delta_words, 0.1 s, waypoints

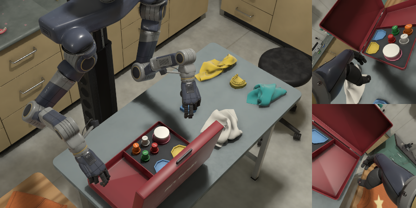R -211 1380 878, 1 100 0, 74 0 -67, 38, tips 15 20 124, 24 74 125, 6 73 125, -10 40 66, -22 39 60. L 133 1411 1237, 0 100 0, -20 0 98, 45, tips 15 -17 124, 24 -77 126, 7 -77 126, -10 -41 66, -21 -39 59. Base. Camera 2353, 0 74 67, 100 0 0

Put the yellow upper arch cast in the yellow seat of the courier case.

R right 0 tipaway 0 open 1t500500500i500501501m500500500r500500500l500500500 L right 50 away 60 ccw 5 open 10t500506500i500495500m500495500r500500500l500500500 B500500500
